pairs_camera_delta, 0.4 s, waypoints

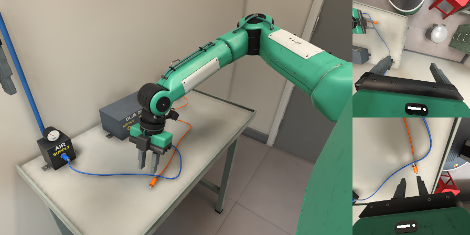R -83 144 641, -14 92 38, 88 29 -39, 30. L -291 -22 294, -2 83 56, -56 45 -70, 110. Base. Camera 544, 3 -83 -56

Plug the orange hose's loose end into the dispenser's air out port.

R: position x=+17 y=+6 z=+1 rotation rx=+0.1 ry=-5.2 rz=-3.7 | L: position x=+0 y=+0 z=+0 rotation rx=-0.1 ry=+0.0 rz=+0.0 | base forward=+0 left=+0 turn_left=+0.0
